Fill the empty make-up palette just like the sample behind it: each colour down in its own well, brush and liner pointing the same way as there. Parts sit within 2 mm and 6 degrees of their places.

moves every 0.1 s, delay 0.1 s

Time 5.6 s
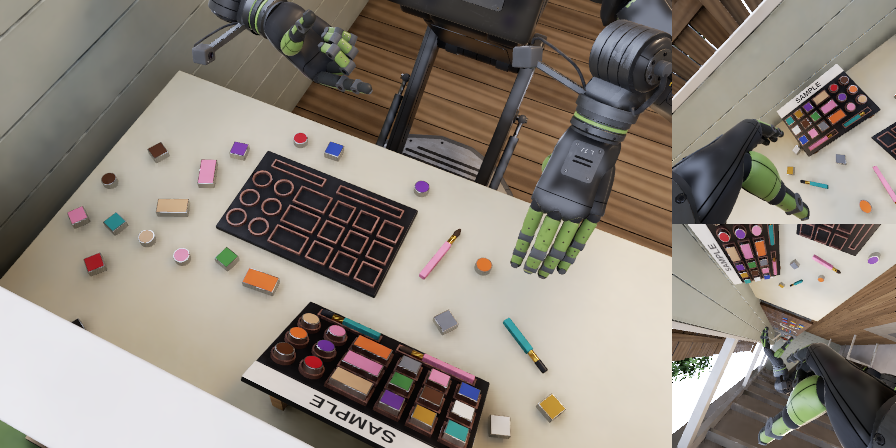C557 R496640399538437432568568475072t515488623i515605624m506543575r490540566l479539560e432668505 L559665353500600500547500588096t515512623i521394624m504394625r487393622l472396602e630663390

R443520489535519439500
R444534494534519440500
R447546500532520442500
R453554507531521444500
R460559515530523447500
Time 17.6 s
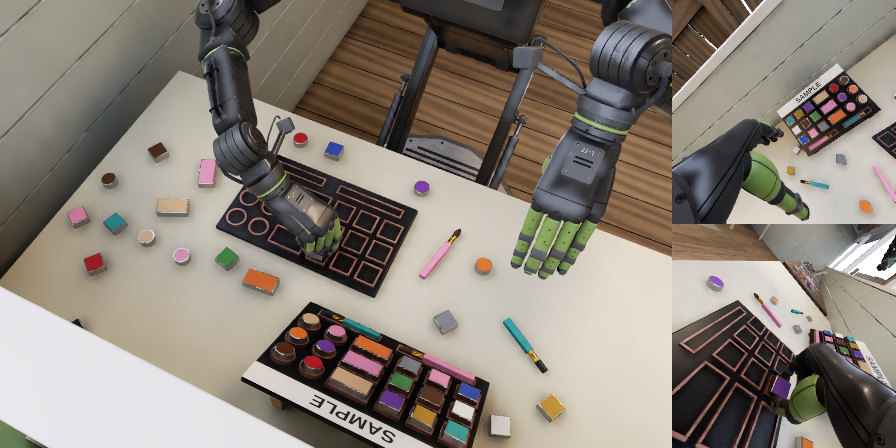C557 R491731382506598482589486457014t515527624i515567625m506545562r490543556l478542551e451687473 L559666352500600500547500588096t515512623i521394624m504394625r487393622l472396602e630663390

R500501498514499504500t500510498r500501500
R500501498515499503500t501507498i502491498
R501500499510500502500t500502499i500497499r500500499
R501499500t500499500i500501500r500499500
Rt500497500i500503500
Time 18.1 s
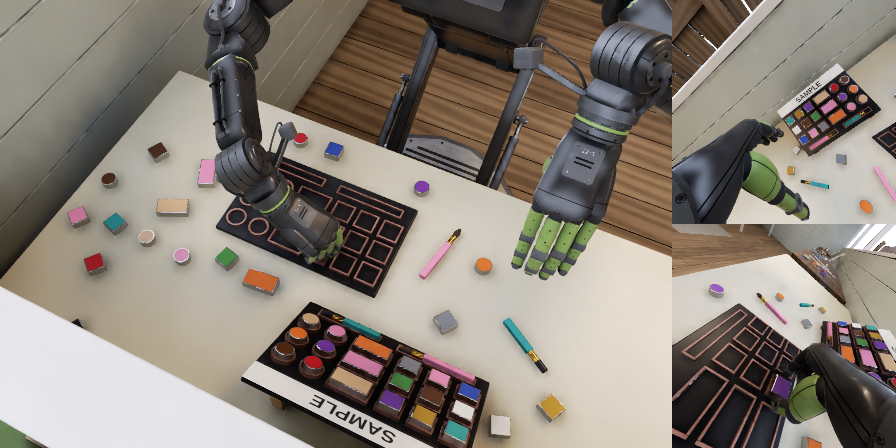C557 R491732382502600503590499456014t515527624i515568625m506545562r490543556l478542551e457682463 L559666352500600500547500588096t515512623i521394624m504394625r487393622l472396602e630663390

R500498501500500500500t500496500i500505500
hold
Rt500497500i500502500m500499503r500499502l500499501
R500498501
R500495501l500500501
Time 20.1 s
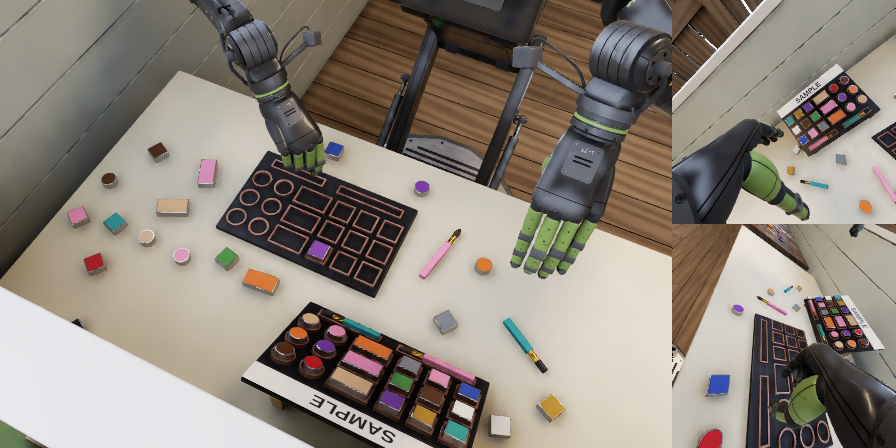C557 R485722423502600500556499417023t515520624i515574625m506544574r490540566l478539559e433677509 L559666353500600500547500588096t515512623i521394624m504394625r487393622l472396602e630663390

R494507539500514500500
R495509535500513500500
R497510526500509500500
R498510517501505500500
R499508508501503500500
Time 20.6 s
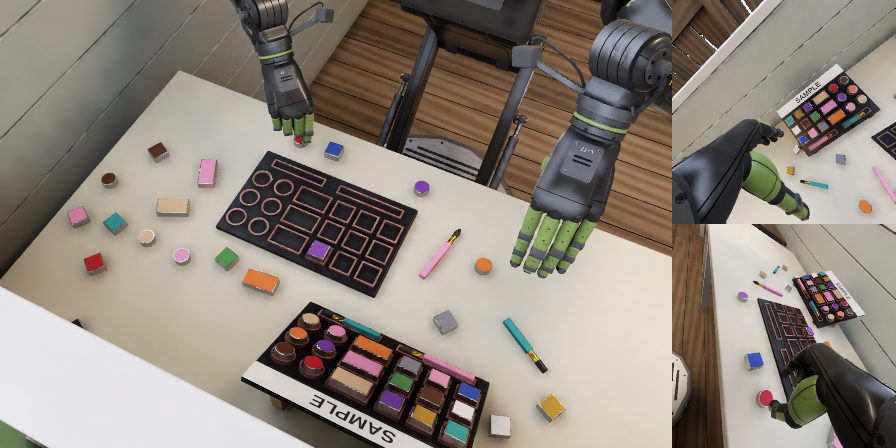C557 R482726442501600499534499406023t515520624i515574625m506544574r490540566l478539559e433672530 L559665353500600500547500588096t515512623i521394624m504394625r487393622l472396602e630663390

R500505503
hold
hold
hold
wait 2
R501499500
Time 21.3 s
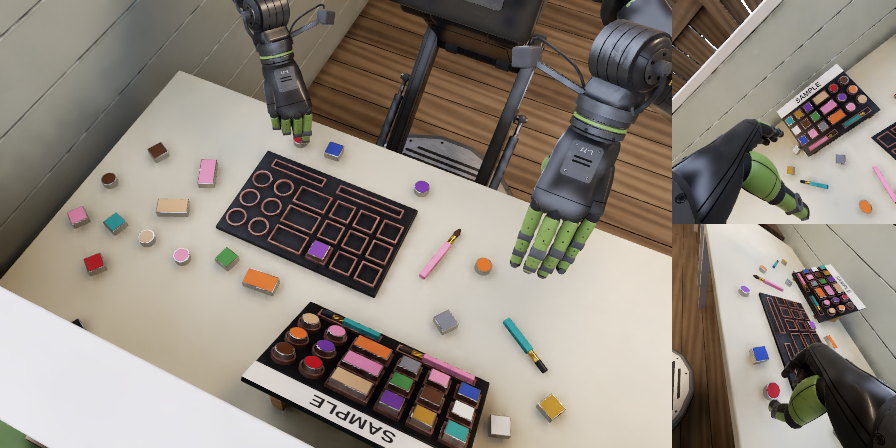C557 R481729444501600500531499405023t515520624i515574625m506544574r490540566l478539559e433671532 L559666353500600500547500588096t515512623i521394624m504394625r487393622l472396602e630663390

hold
R501499500
hold
hold
R501507501500500501500
R501514500t500504500i501495500
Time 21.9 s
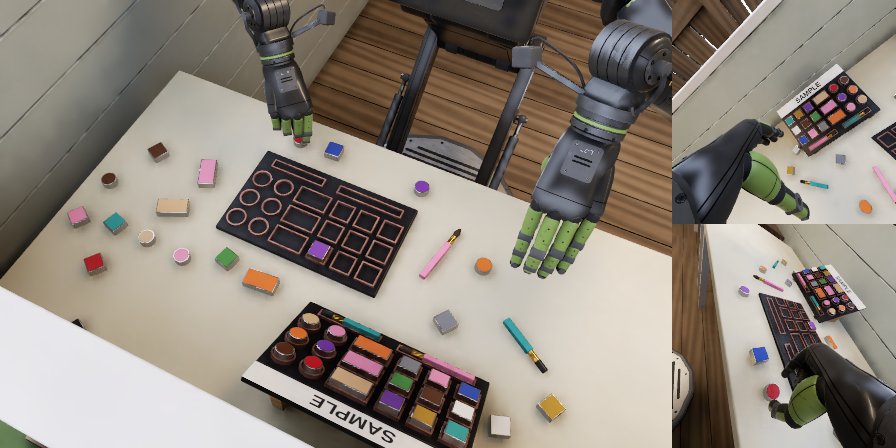C557 R481729444501600500531499405023t515520624i515574625m506544574r490540566l478539559e433672532 L559666353500600500547500588096t515512623i521394624m504394625r487393622l472396602e630663390

R501514500
R500509500i500495500
R500505501t500503500i500495500
R501502501i500495500
R501500501t500503500i500495500
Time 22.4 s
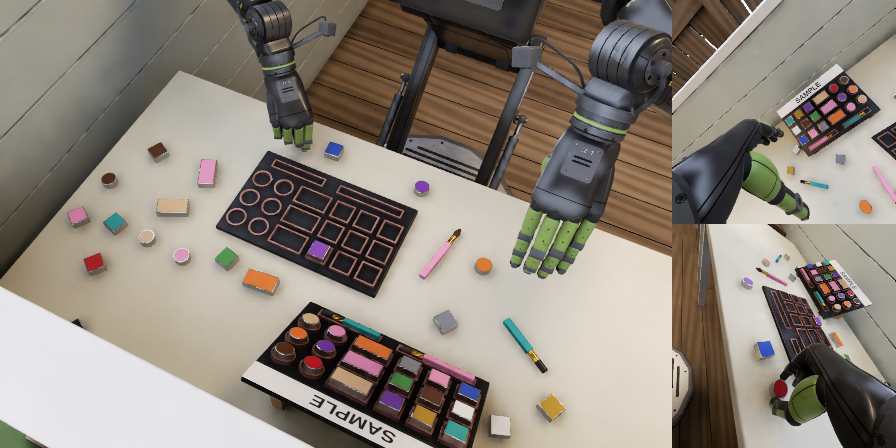C557 R481735444500600500531500405015t515525624i515567625m506544574r490540566l478539559e433674531 L559666353500600500547500588096t515512623i521394624m504394625r487393622l472396602e630663390

Rt500500501i499500500
Rt500503500i500496499r500500499
R500498501t500507498i501492497m500500498r500500497l501500498
R501492501t501511497i502489497m500500497
R501484500m500500497r500500497l501501497
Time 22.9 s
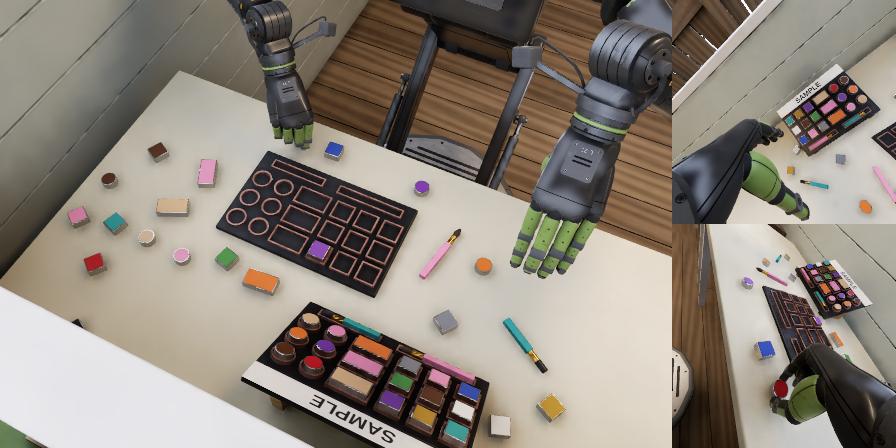C557 R482734444500600500531500405013t515526624i515564625m506544573r490540564l479539558e433674531 L559666353500600500547500588096t515512623i521394624m504394625r487393622l472396602e630663390

R499479496499500501500t500511498i501490498m500500497r500500497
R496476489499500502500m500500497r500500497l501500498
R493477477499500503500m500500497r500500497l500500498
R489479466499500504500m500500497r500500497l500500498
R487484460499500504500e498505466
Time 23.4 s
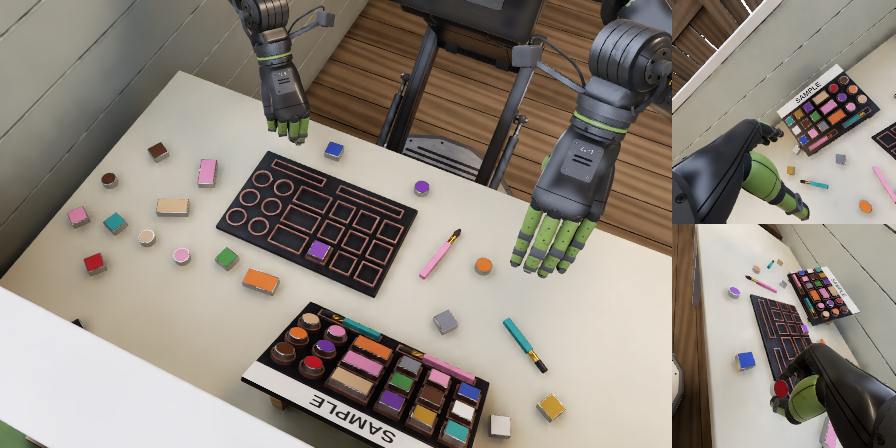C557 R479723436497600498531499405013t515526624i515564625m507544568r490540560l479540555e433673527 L559665353500600500547500588096t515512623i521394624m504394625r487393622l472396602e630663390

R487489458498500505500t501511497m500500497r500501497l500501498e500504464
R487494457498500505500
R486497457498500505500m500500497l500501498
R486500458497500506500
R486504459497500506500i502489497m500501498r500501499l500501499
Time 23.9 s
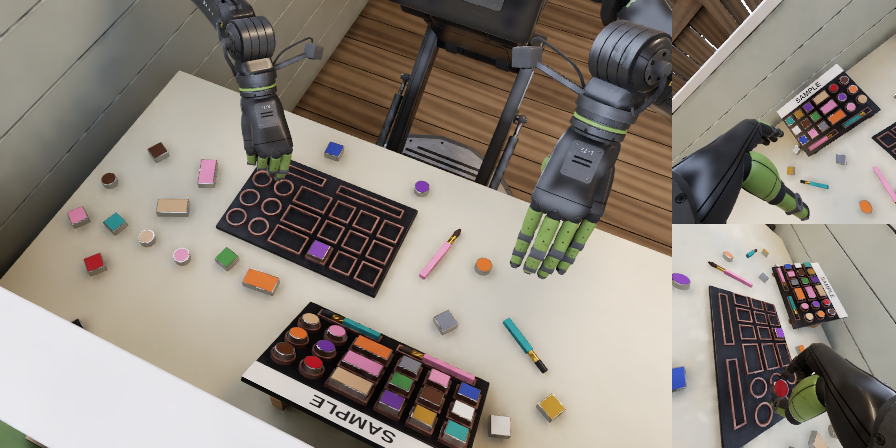C557 R471720413488599496531500405012t515527624i515564626m507544564r490541557l478541552e433676507 L559666352500600500547500588096t515512623i521394624m504394625r487393622l472396602e630663390

R488507462498500505500
R490510468498500504500
R493511477498500503500r499501499
R495511487
R497508495499501501500
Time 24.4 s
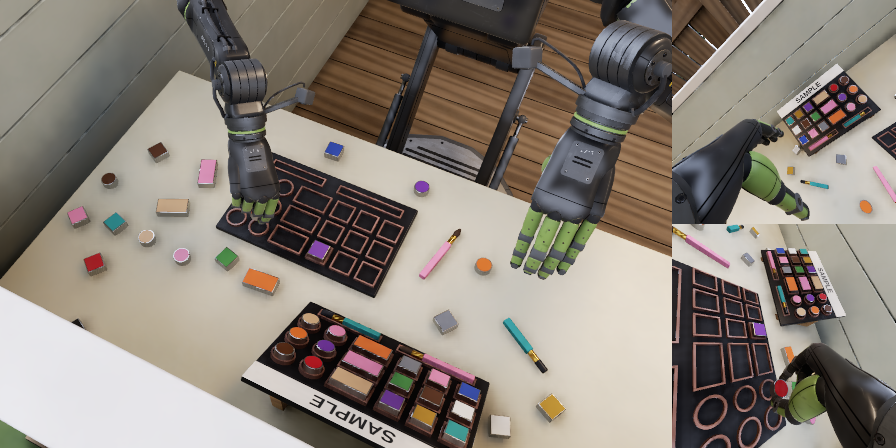C557 R465725395481598494532500405013t515527624i515564626m507545563r490542556l478542551e437680493 L559666352500600500547500588096t515512623i521394624m504394625r487393622l472396602e630663390

R500505499
hold
R500500501
hold
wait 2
R500503501
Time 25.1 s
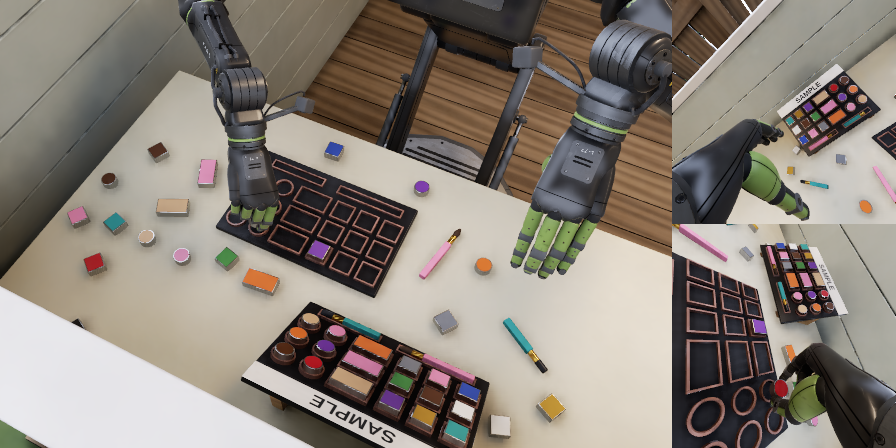C557 R465727394481598493531499405013t515527624i515564626m507545563r490542556l478542551e438681492 L559666352500600500547500588096t515512623i521394624m504394625r487393622l472396602e630663390

R499507501500499500500
R499508501
R500506501
R503503501
R504501502500500499500
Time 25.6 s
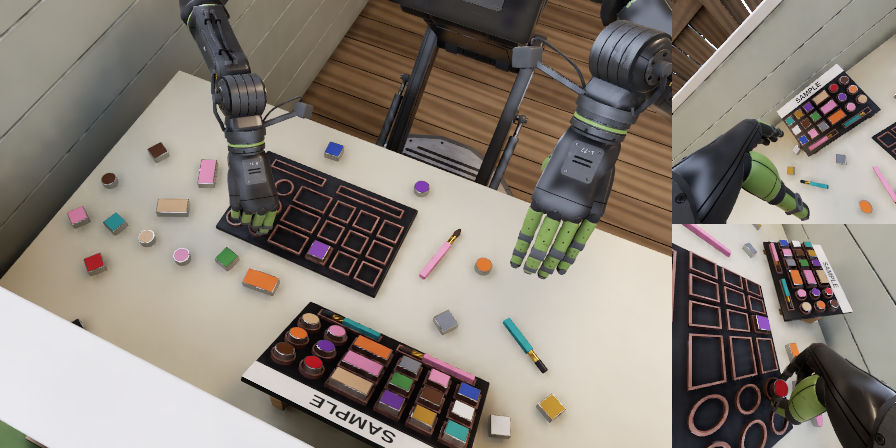C557 R464731394481598493532500405013t515527624i515564626m507545563r490542556l478542551e439683492 L559666352500600500547500588096t515512623i521394624m504394625r487393622l472396602e630663390

R502501502502500495500
R499501501504500490500
R498501500505500487500
R497500500504500487500t501507499i501491498e500497497
R498500501502500492500t500502499i500497499
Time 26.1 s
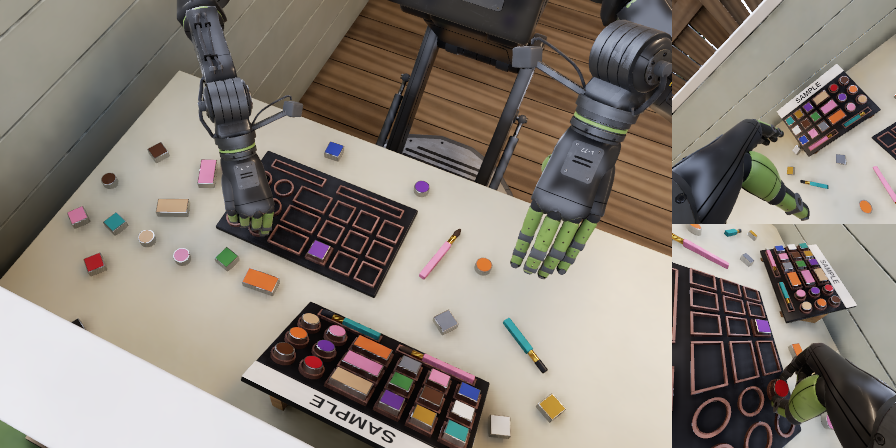C557 R465732395496600499532500405013t514527624i515565626m507545563r490542556l478542551e439683492 L559666352500600500547500588096t515512623i521394624m504394625r487393622l472396602e630663390

Rt500499500i500501500
Rt500497500i500503500
R500499501t500495500i500505500
Rt501494500i500507499m500499505r500500503l501498503
Rt501498500i500505500m500499506r500499503l500499503
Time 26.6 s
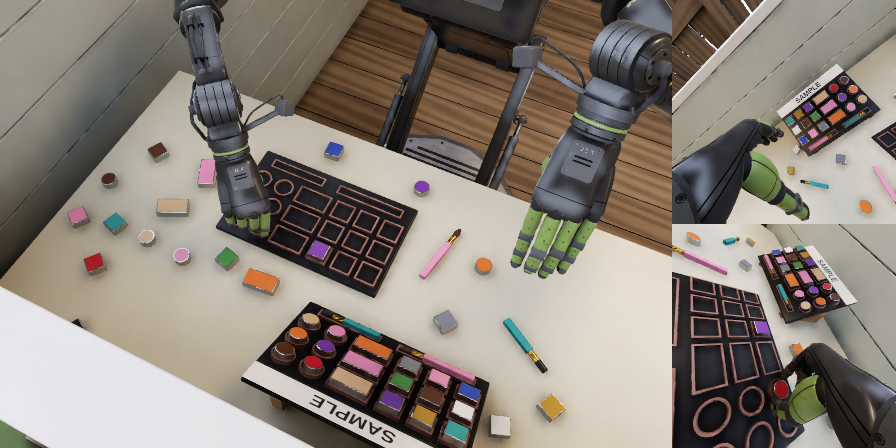C557 R465732395500600500532500405019t514523624i515569626m507545563r490542556l478542551e439682492 L559666353500600500547500588096t515512623i521394624m504394625r487393622l472396602e630663390

R500498501i500502500m500500506r500498507l501498505
R500495501m499500506r500500504l500499502
R500491501i500499500m499500505r500500503l500500502
R500486501m500499504r500500502l500500502
R499483501t500497500i500502500m500500502r500500502
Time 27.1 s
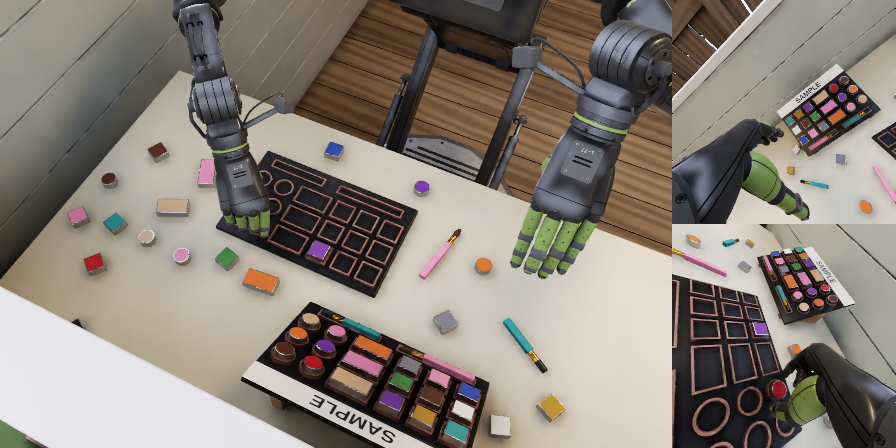C557 R465730395500600500532500405021t515522624i515573625m506544572r490541562l478540556e438682492 L559666352500600500547500588096t515512623i521394624m504394625r487393622l472396602e630663390

R491482504500503500500r500500502
R479483507500506500500m500500501r500500502l501500501
R465486512500509500500
R455491515500511500500r500499501l500500501
R450496517500512500500r500499501
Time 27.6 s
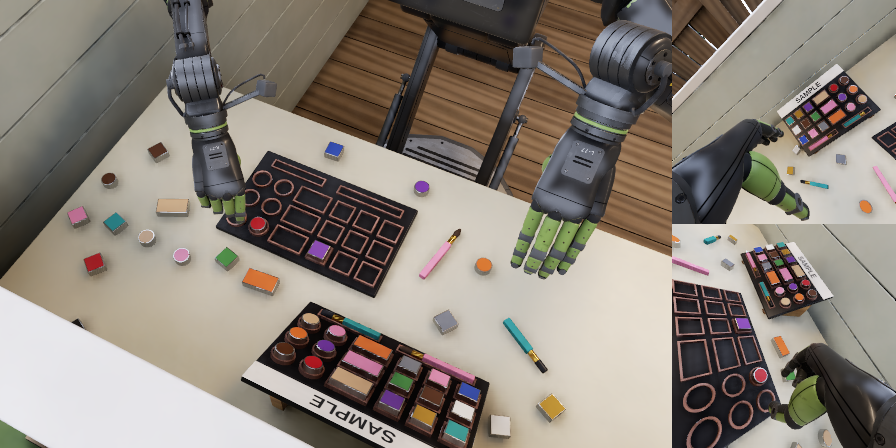C557 R454722398500600500522500402025t515519624i515575625m506543574r490541565l479540558e436678496 L559666352500600500547500588096t515512623i521394624m504394625r487393622l472396602e630663390

R450501516500512500500l500499501
R455506514500512500500
R462509513500510500500
R474512509500507500500
R484512506500504500500e499499503
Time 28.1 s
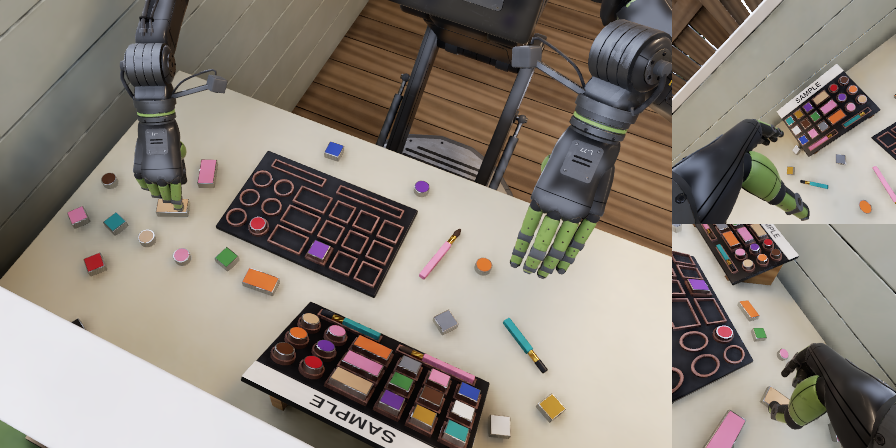C557 R430725406501600500502500400025t515519624i515575625m506543574r490540566l478539560e433676506 L559666353500600500547500588096t515512623i521394624m504394625r487393622l472396602e630663390

R493509503500502501500e500500501
R498504501e500500499
Re501502499
R501500501
hold
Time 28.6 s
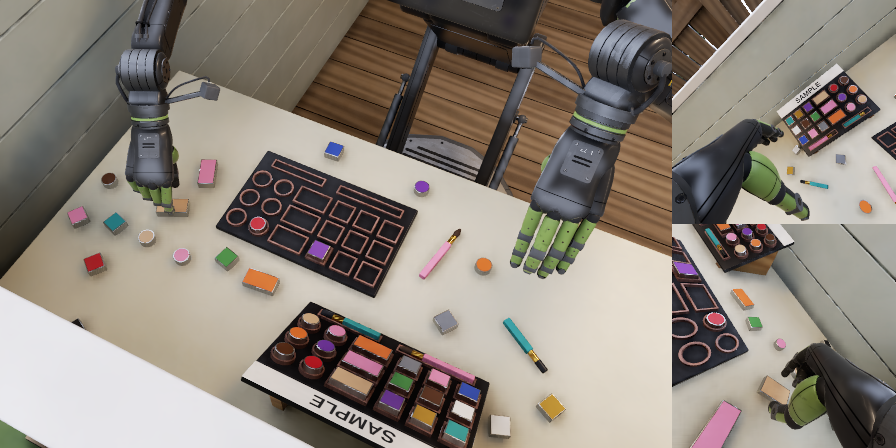C557 R427728407500600500499500400025t515519624i515575625m506543574r490540566l478539560e433677507 L559665353500600500547500588096t515512623i521394624m504394625r487393622l472396602e630663390

hold
R499502499
R497506498500501500500
R497508498
R498508499500501500500t500504500i500495500
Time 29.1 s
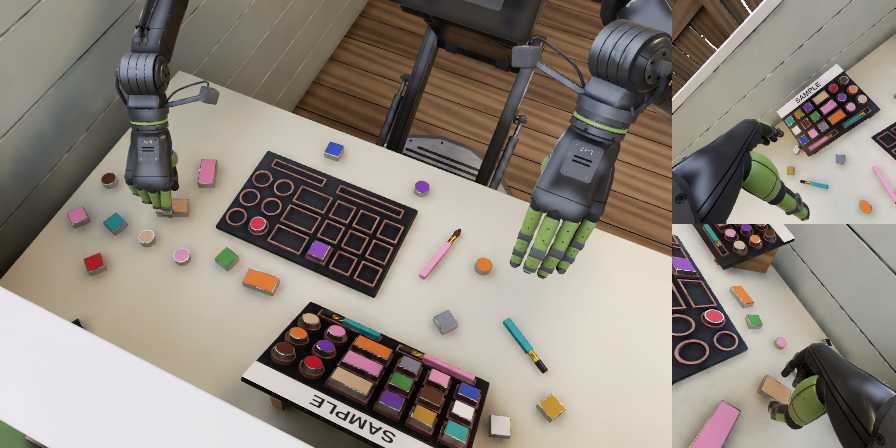C557 R426731406500600500498500400025t515519624i515575625m506543574r490540566l478539560e434678506 L559666353500600500547500588096t515512623i521394624m504394625r487393622l472396602e630663390

R500508500
R501507501t500504500i500495500
R501504501t500503501i500495500
R501502501t500503501i500495500
Rt500504500i500494500
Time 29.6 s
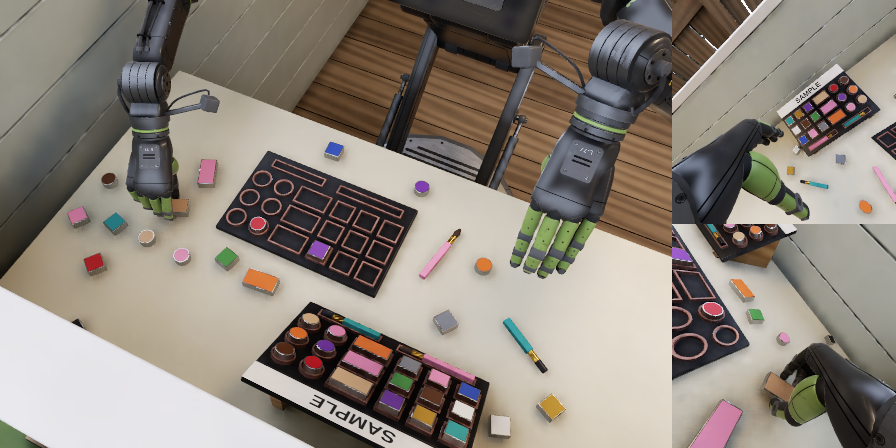C557 R425735406500600500498500400017t515523625i515568626m506543574r490540566l478539560e434679505 L559666353500600500547500588096t515512623i521394624m504394625r487393622l472396602e630663390

Rt500506500i500499500
Rt500505499i500496499
R500497501t500508498i501491498m500500498r500501498l501501498
R500491500t501512497i502486496m500500497r500500497
R502484500m500500497l501501497
R507478499499501499500t501513497i502487496m500500497r500500497
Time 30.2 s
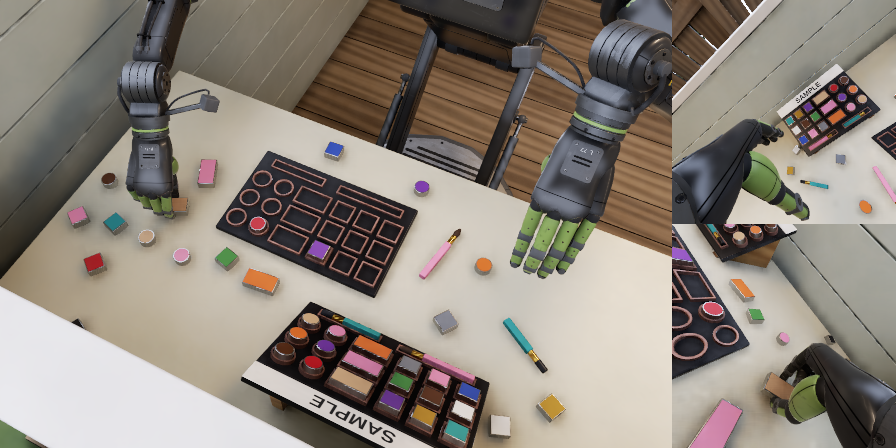C557 R425734406500600500498500400014t515526625i515566626m506543573r490540565l479540558e434679505 L559666353500600500547500588096t515512623i521394624m504394625r487393622l472396602e630663390

R513475497499503499500m500500497r500500497l500500498
R525476493498506499500m500500497r500500497l500500498
R537479488497509499500
R544485486497511499500m500500497r500501497l500501498
R547489485496511499500e504503484
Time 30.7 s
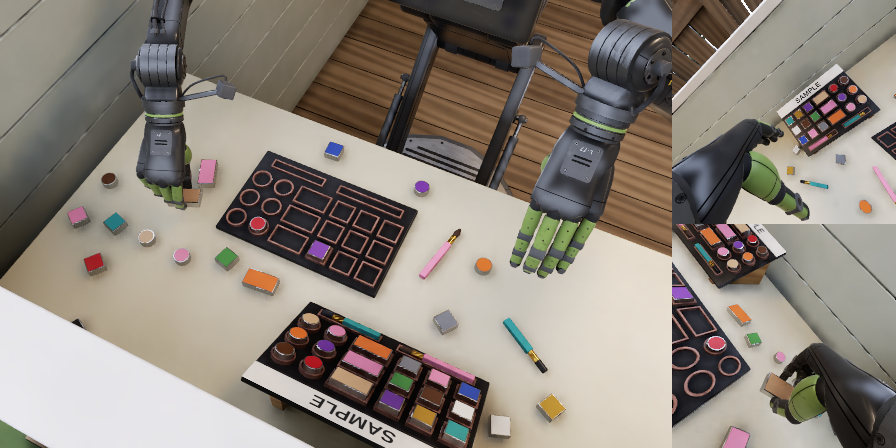C557 R435722402502600497489497401014t515525625i515565625m507543568r490540561l479540555e434677505 L559665353500600500547500588096t515512623i521394624m504394625r487393622l472396602e630663390

R548493485496511498500e506506481
R547496485496511498500m500500497r500501498l500501498e509510476
R547501486496511499500
R546504486496511499500
R542506487496510499500i501488497m500501499r500501499l500500499
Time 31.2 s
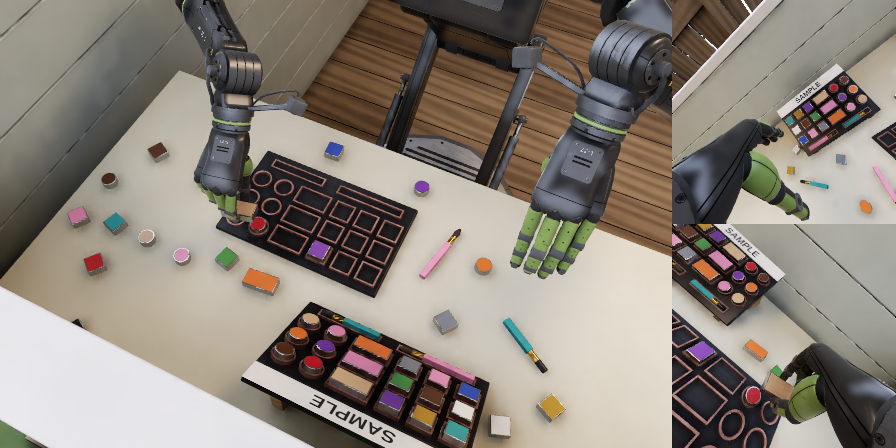C557 R460719393502599489468490406014t515525625i515565625m507544564r490542557l478542552e437681494 L559666352500600500547500588096t515512623i521394624m504394625r487393622l472396602e630663390

R536509489497509500500
R526511493498507500500
R516511496499504500500
R508509499
R502505500499500500500
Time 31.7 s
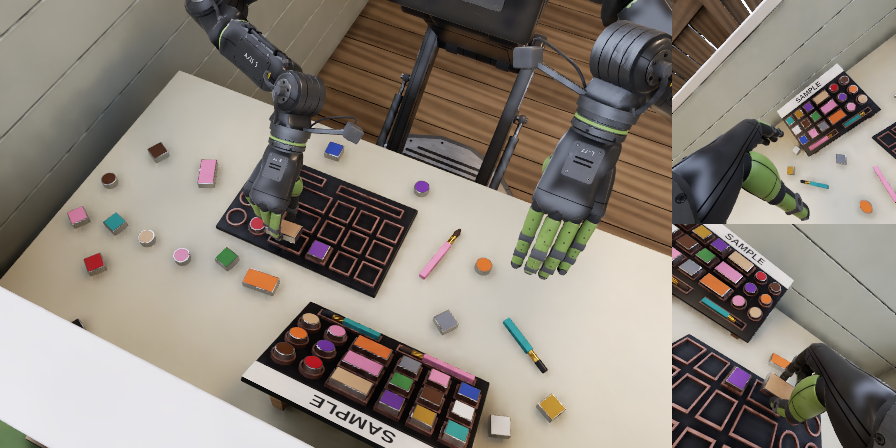C557 R477725388501599484455486412014t515526625i515566626m507544563r490542556l478542551e446689483 L559666352500600500547500588096t515512623i521394624m504394625r487393622l472396602e630663390

R500501501
hold
hold
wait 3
R499499502
hold
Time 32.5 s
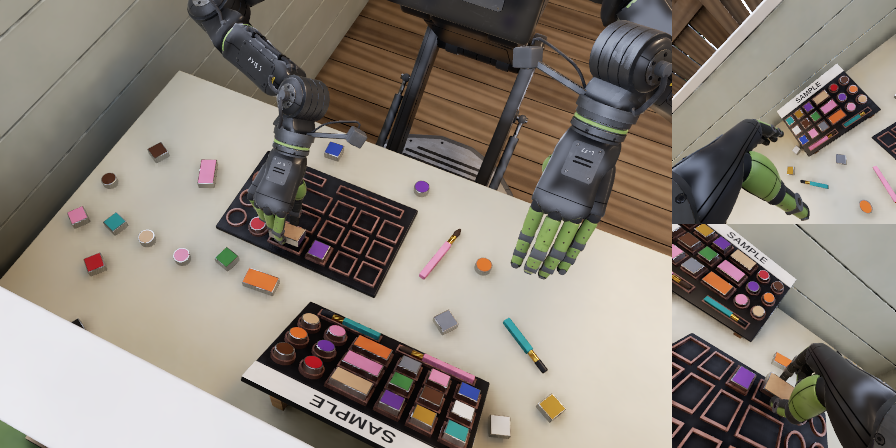C557 R478726387501599483455485412014t515526625i515566626m507544563r490542556l478542551e446690483 L559666352500600500547500588096t515512623i521394624m504394625r487393622l472396602e630663390

R500499501
hold
R500500501
R500504501500501500500
R500508501
R500508501e501501500
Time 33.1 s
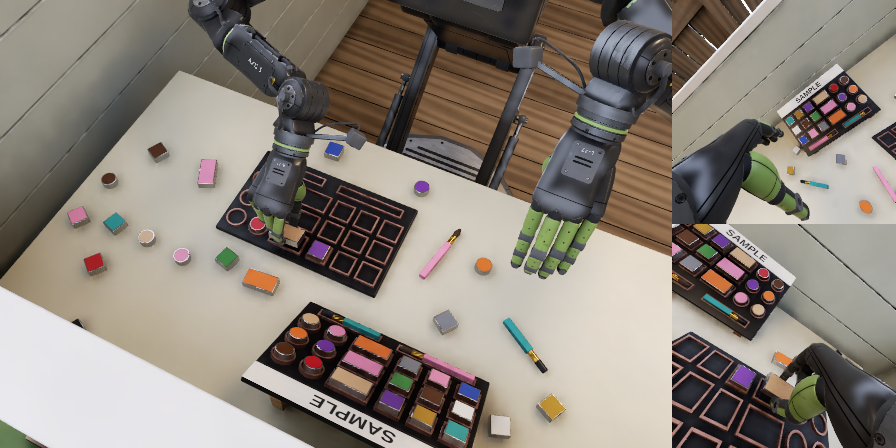C557 R478728387501599483454485412014t515526625i515566626m507544563r490542556l478542551e446691483 L559666352500600500547500588096t515512623i521394624m504394625r487393622l472396602e630663390

R499506501e500499500
R498503503
R499501505501500500500
R499500504504500500500
R499501502508500501500
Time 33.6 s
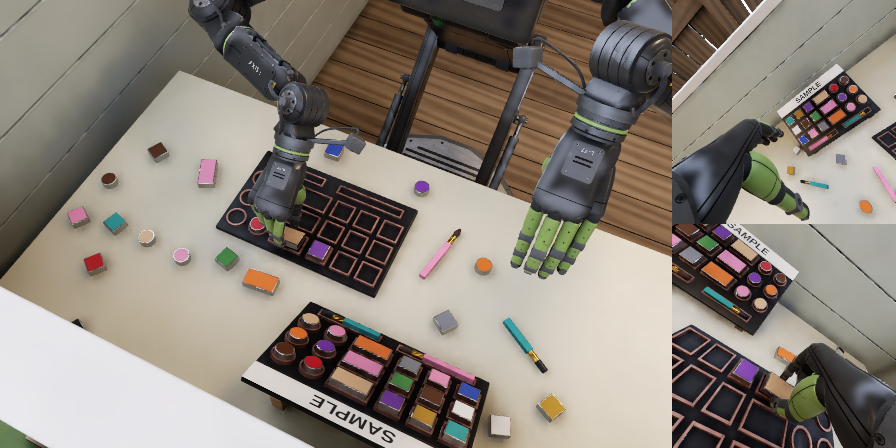C557 R477730388501599485454487412014t516526625i515566626m507544563r490542556l478542551e446691484 L559666352500600500547500588096t515512623i521394624m504394625r487393622l472396602e630663390

R499502499512500503500
R500502498513500504500t500509498i502490498
R500501499508500503500t500503499i501497499
Rt500499500i500501500
Rt500497500i499503500
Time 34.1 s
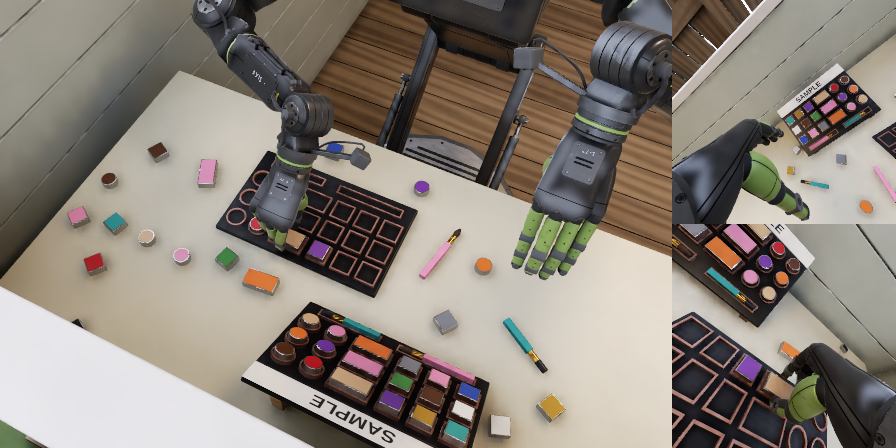C557 R477732388496600501455499411015t516525625i515567626m507544563r490542556l478542551e449688476 L559666352500600500547500588096t515512623i521394624m504394625r487393622l472396602e630663390

Rt500495500i500505500
Rt499494500i500507500m500499505r500499502l501498502
Rt499494500i500504500m500500506r500498506l501497503
Rt499494500m500500506r500500505l500499504
Rt498494500m500500506r500499503l500499503
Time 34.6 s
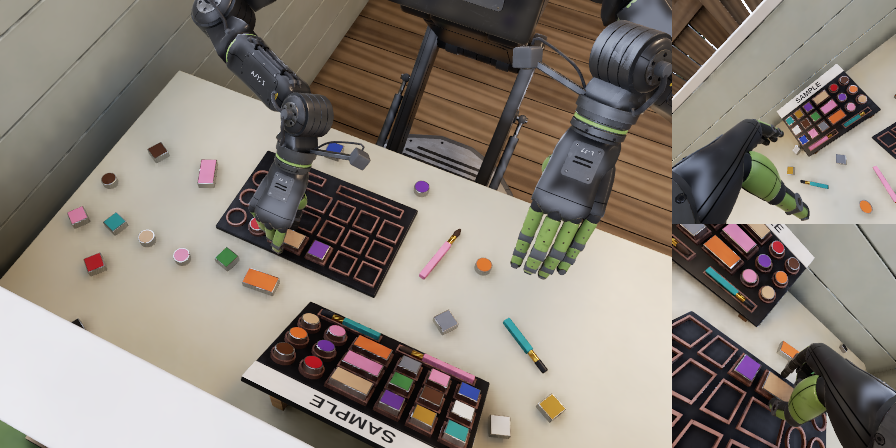C557 R477732388496600501455499411021t516523624i515574626m507544568r490541560l479539553e449688476 L559666352500600500547500588096t515512623i521394624m504394625r487393622l472396602e630663390

R501499501t498493500m500499505r500500502
R500498501i500499500r500500502l501500502
R500496501t499493501r500500502l501500502
R500492501r500500502
R500487501t500501501r500500502l500500502
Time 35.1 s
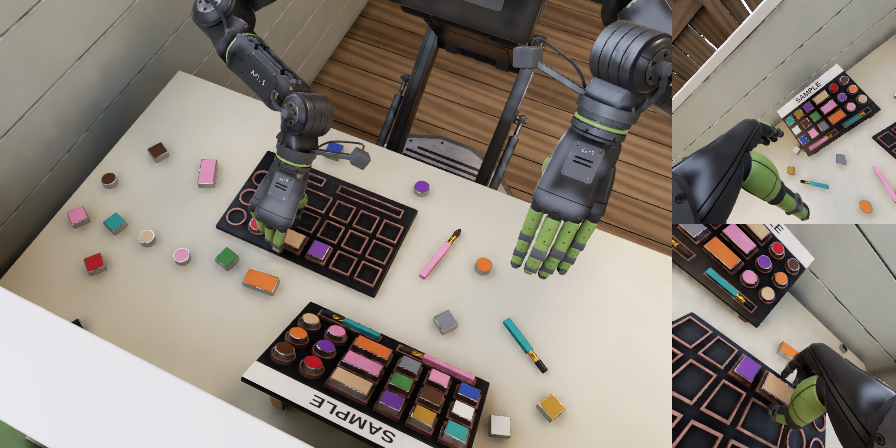C557 R477731388496600501455499411027t514516624i515573626m507543574r490541564l479539557e449688476 L559666352500600500547500588096t515512623i521394624m504394625r487393622l472396602e630663390

R499484501500501500500t501503500i500502500r500500502l500500502
R491482498500503500500
R481482494500505499500r500499501
R467488491499509498500
R457495488499512498500
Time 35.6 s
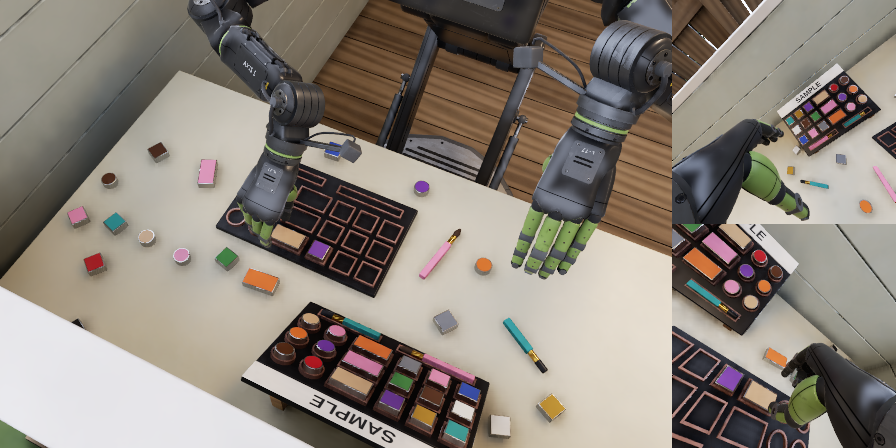C557 R472723386498600501450500414025t515518625i515575626m507543574r490540566l479539559e448685475 L559666352500600500547500588096t515512623i521394624m504394625r487393622l472396602e630663390

R456502488499512499500e498494498
R462507489498510499500
R473511493498507499500
R484512496499505500500
R493509498
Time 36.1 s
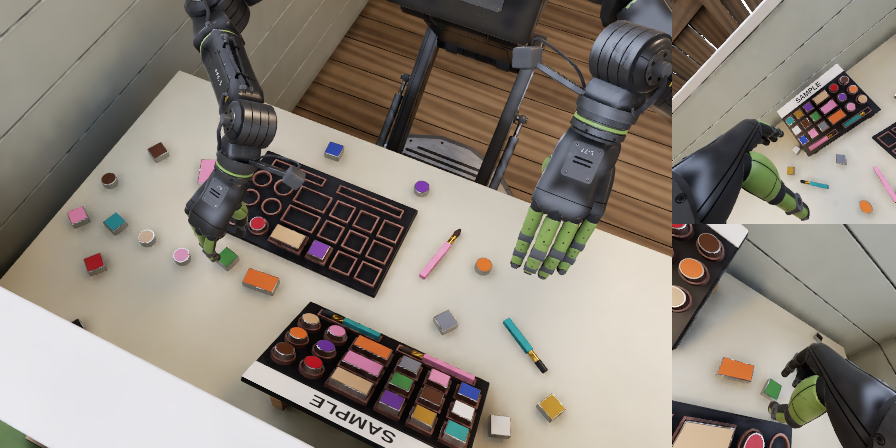C557 R453726380501600500435500424025t515518625i515575626m507543574r490540566l479539559e447683474 L559666352500600500547500588096t515512623i521394624m504394625r487393622l472396602e630663390

R498505500
hold
hold
hold
R500507501
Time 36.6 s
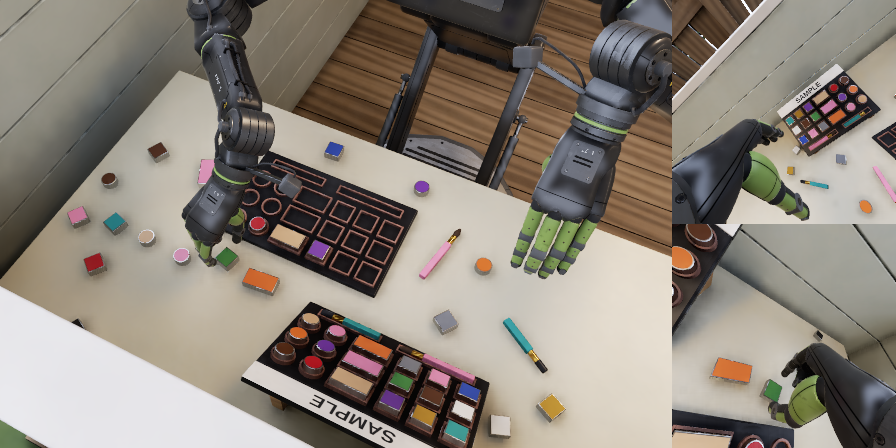C557 R451728380500600500434500425025t515518625i515575626m507543574r490540566l479539559e448684474 L559666352500600500547500588096t515512623i521394624m504394625r487393622l472396602e630663390

R500514500t500505500i500493500
R501515500
R500509501t500505500i500493500
R500504501499500500500t500505500i500493500
R500502501t500505500i500493500
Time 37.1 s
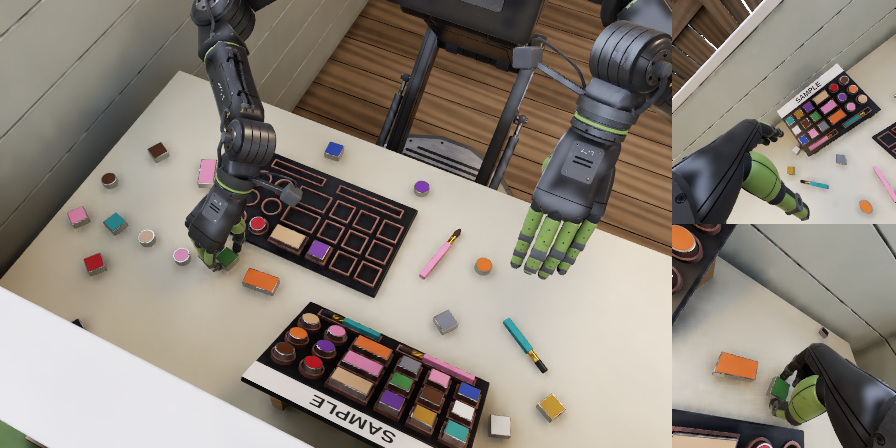C557 R452734379500600499434500425017t515523625i515568626m507543574r490540566l479539559e449686474 L559666352500600500547500588096t515512623i521394624m504394625r487393622l472396602e630663390

Rt500501499i500497499
Rt501505499i501494498r500500499
Rt501509498i502490497m500500498r500500497l500501498
R500498501t501513497i502488496m500500497l501500497
R500491502i502488497m500500497r500500497l501500497
R501484502m500500497r500500497l501500498
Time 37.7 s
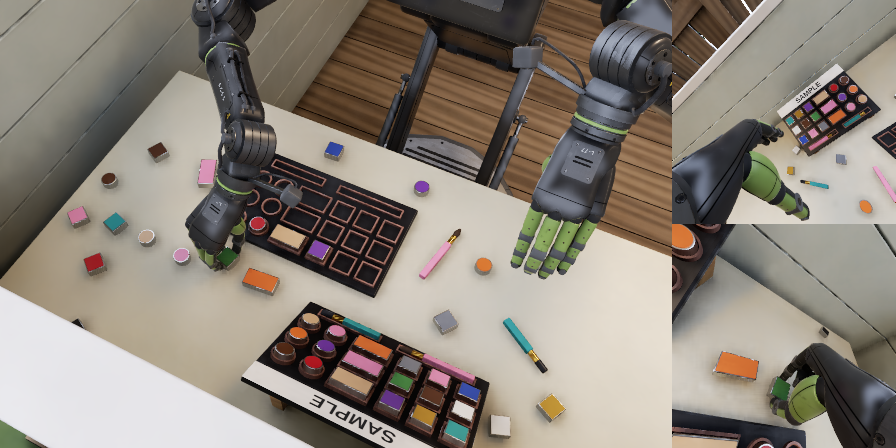C557 R452735379500600499434499425014t515524624i515565625m507543572r490540564l479539558e449687474 L559666352500600500547500588096t515512623i521394624m504394625r487393622l472396602e630663390

R505477503499499500500m500500497r500500497l500500498
R512474504499498500500m500500497r500500497l500500498
R525474508497496499500e495493503
R538477512495494499500i501487496m500500497r500500497l500501498e495497506
R546485515494493499500e498503505
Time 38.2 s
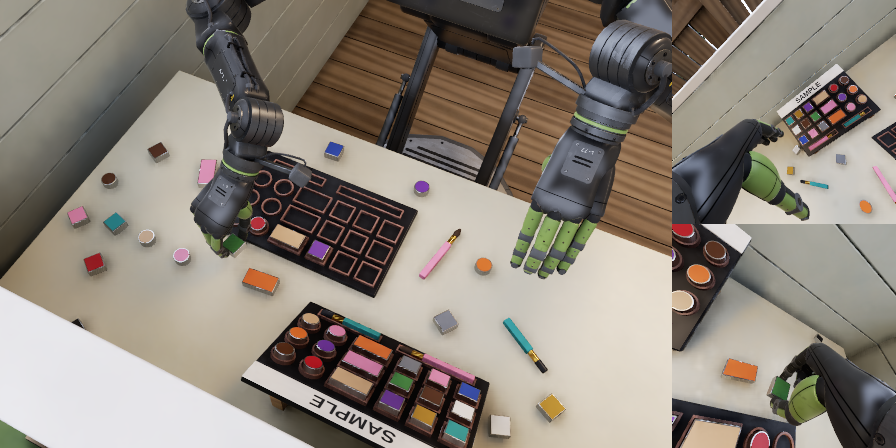C557 R457724381500600496437497423014t515525624i516565626m507543568r491540560l479539554e447684475 L559666352500600500547500588096t515512623i521394624m504394625r487393622l472396602e630663390

R549492516495492499500m500500497r499501498l500501498
R548497516495492499500
R548501514494492498500i502488497m500501498r500501499l500501499
R544506513495493498500
R537510512496494498500r500501499l500501499
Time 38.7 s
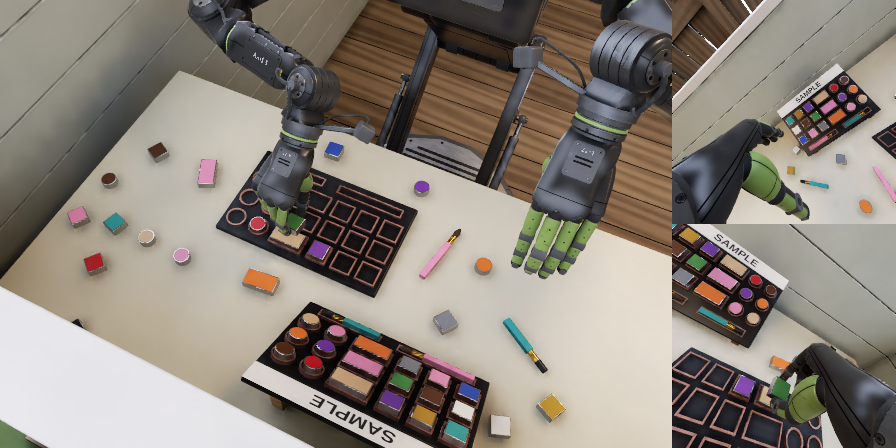C557 R483720388503599485448489415014t515525624i515565625m507544564r490541557l479541552e448688477 L559666352500600500547500588096t515512623i521394624m504394625r487393622l472396602e630663390

R526512509497495499500
R516512506498497499500
R508509503m500501499r500502499
R502505502
R500502501
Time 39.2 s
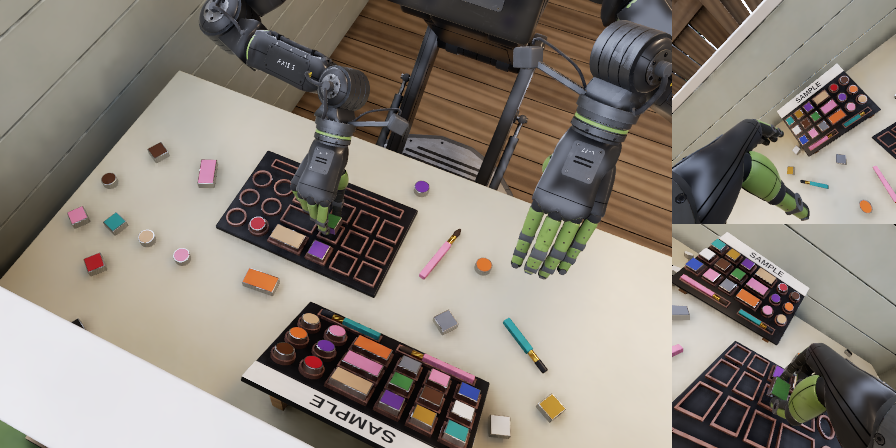C557 R496726391506598481454486413015t515525624i515565626m507545563r490542556l478542551e451694478 L559666352500600500547500588096t515512623i521394624m504394625r487393622l472396602e630663390

hold
hold
hold
R499503501500501500500
R499508501500503499500e501501500
R499509501
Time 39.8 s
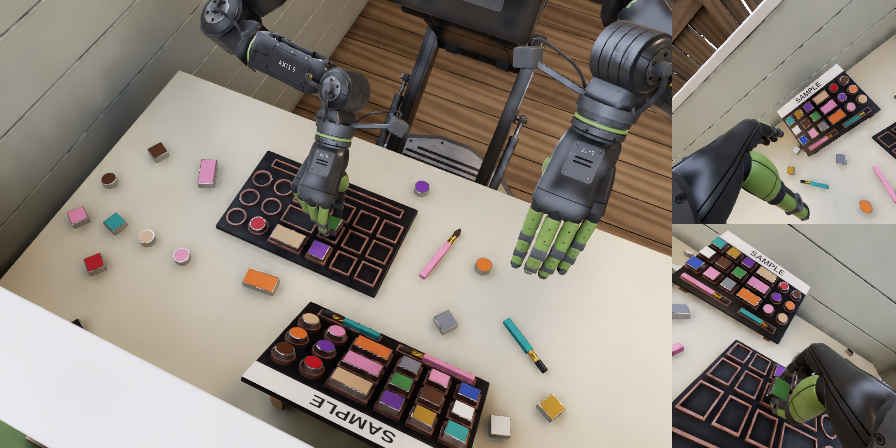C557 R496727391506598481453486413015t515525624i515565626m507545562r490543556l478542551e451695478 L559666352500600500547500588096t515512623i521394624m504394625r487393622l472396602e630663390

R499506501
R499504504
R498501505
R499500504505500502500
R500501501510500504500
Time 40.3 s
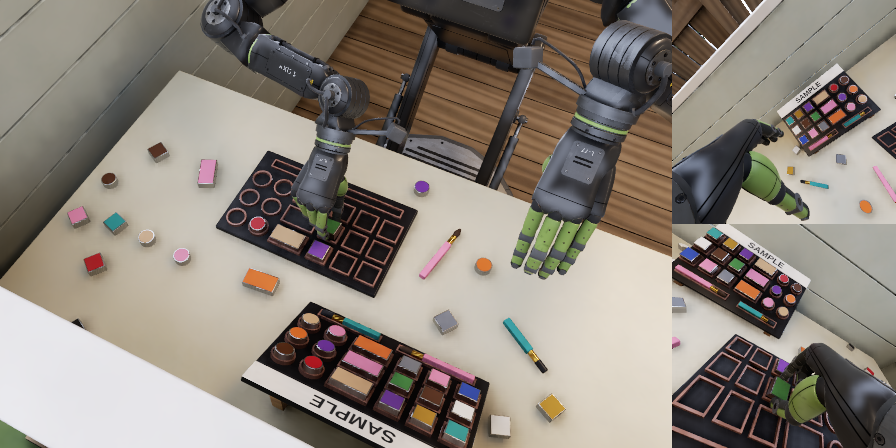C557 R495731392507598481451486414015t515525624i515565626m507545562r490543556l478542551e451695480 L559666352500600500547500588096t515512623i521394624m504394625r487393622l472396602e630663390

R501502499513500506500
R501502498514500507500t501508498i501490497
R501501499509500505500t500503499i500497499
R500500501t500499500i500501500
Rt500497500i500504500
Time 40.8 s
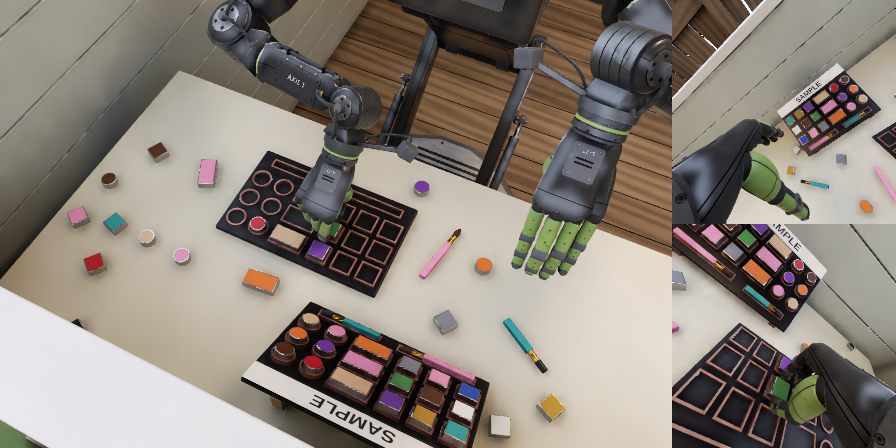C557 R496732391498600500452499412016t515525624i515565626m507545562r490543556l478542551e456692470 L559666352500600500547500588096t515512623i521394624m504394625r487393622l472396602e630663390

Rt500496500i500504500
hold
Ri500502500
hold
R500496501t499496501
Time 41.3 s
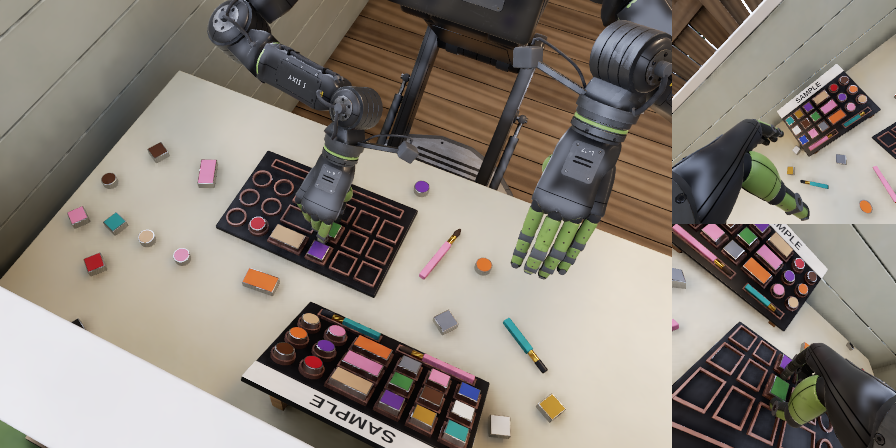C557 R496732391497600500452499412018t515523624i515569625m507545562r490543556l478542551e456692470 L559666352500600500547500588096t515512623i521394624m504394625r487393622l472396602e630663390

R500491501t499495501i500503501
R500486501
R498484501t500497500i500506500m500499504r500498504l500499503
R489484502500501500500t500499500i500504499m500498507r500499504
R476486503500502500500m499499508r500498507l501498506
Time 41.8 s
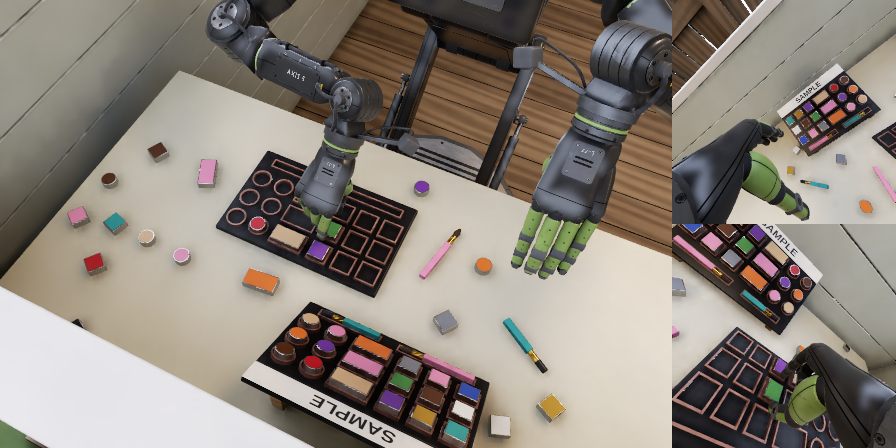C557 R495726391498600500452499412026t515518624i515574626m507545565r490542558l478541552e456690469 L559666352500600500547500588096t515512623i521394624m504394625r487393622l472396602e630663390

R463488503500503500500m499499507l500499503
R453491503500504500500r500499505l500500503e480489519
R449493504500505500500i500499500m500500503r500500502l500500502e479489522
R449494504499505499500r500500502e482491522
R450496504499504499500l501499502e484493522
